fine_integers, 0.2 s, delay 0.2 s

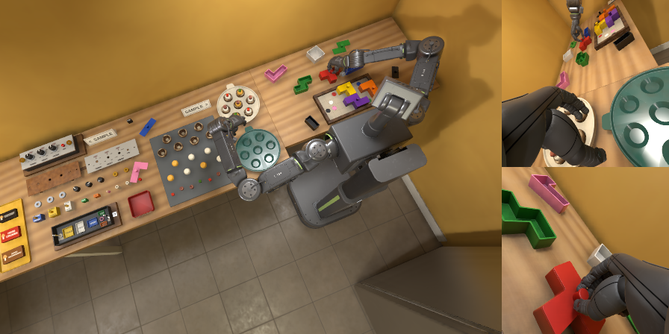R 525 -152 870, 0 -1 -100, 93 36 0, 8, tips 11 30 104, 18 51 106, 3 49 105, -7 27 56, -16 28 53. L 354 450 973, 0 0 -100, -49 87 0, 53, tips 13 -7 105, 18 -73 106, 3 -73 105, -7 -28 56, -16 -28 52. Base. Camera -194 542 2175, 28 -6 -96, -37 -93 -5
52495,-15178,86982,17728,25844,-40,770,1132,2969,10409,1767,5077,10571,301,4921,10504,-744,2728,5633,-1645,2801,5280,35407,44979,97268,-7969,30347,0,5317,1269,-721,10454,1800,-7298,10551,342,-7299,10540,-728,-2781,5627,-1639,-2833,5225,0,0,0

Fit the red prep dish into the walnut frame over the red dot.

52232,-15166,89852,17395,26080,-61,0,1325,3813,10156,1719,4357,10331,300,4911,10503,-761,2725,5635,-1586,2813,5277,35419,44982,97259,-7970,30347,-4,5346,1261,-723,10451,1803,-7301,10549,348,-7277,10529,-733,-2704,5703,-1567,-2821,5275,2,2,1
